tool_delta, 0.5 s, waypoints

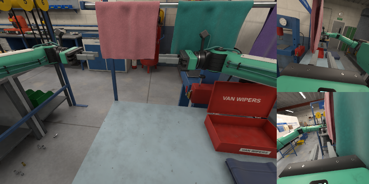R 93 159 503, -99 0 13, 13 0 99, 30. L -194 164 554, 99 -1 -14, -14 1 -99, 30. Base. Head 8 32. Camera 601, 0 53 85, 100 0 0

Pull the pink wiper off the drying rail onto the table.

R498527504500500500500 L497477501500500500500
